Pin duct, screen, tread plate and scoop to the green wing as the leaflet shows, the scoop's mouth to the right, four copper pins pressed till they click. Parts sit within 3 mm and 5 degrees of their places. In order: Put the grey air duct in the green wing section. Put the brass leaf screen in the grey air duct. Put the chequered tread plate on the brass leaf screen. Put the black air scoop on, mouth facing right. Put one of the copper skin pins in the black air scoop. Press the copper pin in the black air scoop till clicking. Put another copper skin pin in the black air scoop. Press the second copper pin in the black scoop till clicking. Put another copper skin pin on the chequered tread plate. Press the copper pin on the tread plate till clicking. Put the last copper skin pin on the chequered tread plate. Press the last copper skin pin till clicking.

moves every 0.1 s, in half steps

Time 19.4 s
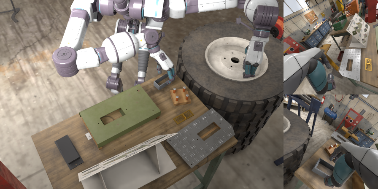C553 R529805510502600498562498422063t522516653i530599655m506600654e404752485 L613739458500600500519500598009t524463634i526421636m509445593e641728586

R500526498e500510500
R500520500
R500512500
hold
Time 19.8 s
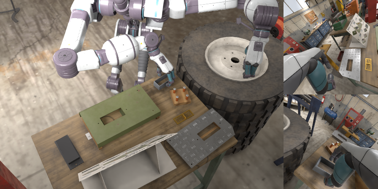C553 R530810509502600498562497422063t522516653i530599655m506600654e404754485 L613739458500600500519500598009t524463634i526421636m509445593e640728585

hold
hold
Rt500503500i500496500m500497500
Rt500506500i500493500m500493500
Rt500509500i500490500m500490500
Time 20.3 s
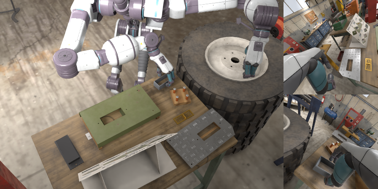C553 R530810509502600498562497422057t522519653i530596655m506597654e404754485 L613739458500600500519500598009t524463634i526421636m509445593e640728585

Rt500510500i500495500m500495500
Rt500503500i500495500m500495500
Rt500503499i500496499m500499499
Rt501514497i500489498m500495499
